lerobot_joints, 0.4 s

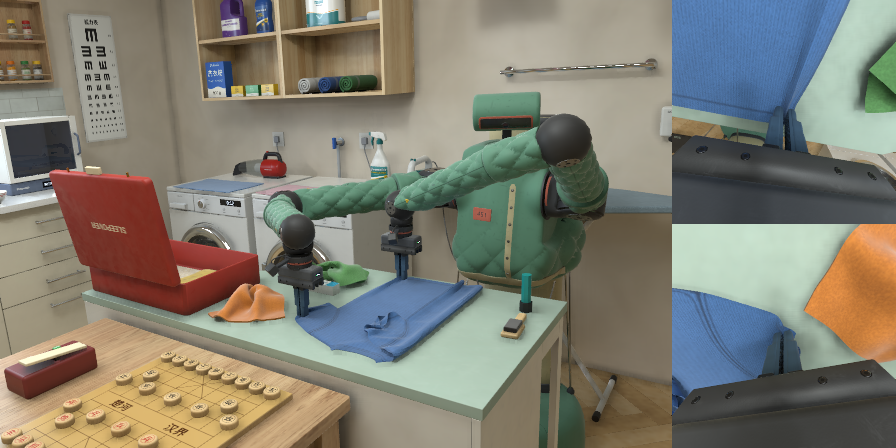R joints 88 43 -83 92 88 -95 48, 856 -244 815, 0 0 -100, 0 -100 0, 2. L joints 117 10 -109 121 106 -65 103, 500 -155 814, 0 0 -100, 0 -100 0, 5. Torso joints 445. Base. Camera 1912 638 1375, -79 -57 -24, -58 82 -5
{"right_j1.pos": 88.1, "right_j2.pos": 43.4, "right_j3.pos": -83.4, "right_j4.pos": 91.9, "right_j5.pos": 88.1, "right_j6.pos": -95.2, "right_j7.pos": 48.2, "right_grip.pos": 2, "left_j1.pos": 116.6, "left_j2.pos": 10.1, "left_j3.pos": -109.1, "left_j4.pos": 121.1, "left_j5.pos": 106.1, "left_j6.pos": -65.4, "left_j7.pos": 103.2, "left_grip.pos": 4, "t1.pos": 445.1, "forward.pos": 0.0, "left.pos": 0.0, "turn_left.pos": 0.0}

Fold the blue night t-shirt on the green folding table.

{"right_j1.pos": 90.0, "right_j2.pos": 41.3, "right_j3.pos": -83.7, "right_j4.pos": 91.5, "right_j5.pos": 87.8, "right_j6.pos": -98.7, "right_j7.pos": 49.8, "right_grip.pos": 0, "left_j1.pos": 116.4, "left_j2.pos": 12.6, "left_j3.pos": -108.3, "left_j4.pos": 122.8, "left_j5.pos": 104.8, "left_j6.pos": -63.3, "left_j7.pos": 103.4, "left_grip.pos": 0, "t1.pos": 445.0, "forward.pos": 0.0, "left.pos": -0.1, "turn_left.pos": 0.0}
